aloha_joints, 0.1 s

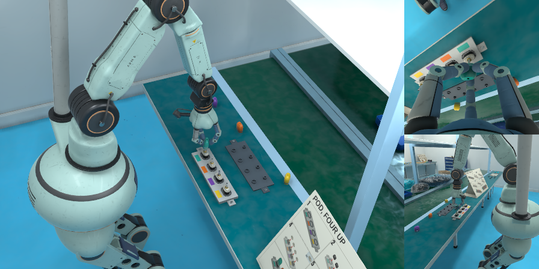R joints -5 25 134 -3 11 -22, 338 36 86, 5 1 -100, 87 50 5, 15, tips 0 -14 144, 9 5 144, -20 8 147. Torso joints 274. Base. Camera -189 -1161 1348, 29 67 -69, 92 -39 1
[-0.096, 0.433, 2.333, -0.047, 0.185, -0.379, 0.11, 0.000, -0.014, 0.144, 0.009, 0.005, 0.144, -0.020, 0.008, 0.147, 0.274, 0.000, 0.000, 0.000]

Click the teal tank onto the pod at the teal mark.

[-0.097, 0.422, 2.376, -0.082, 0.108, -0.474, 0.00, -0.001, -0.006, 0.139, 0.003, 0.009, 0.143, 0.000, -0.005, 0.135, 0.274, 0.000, 0.000, 0.000]
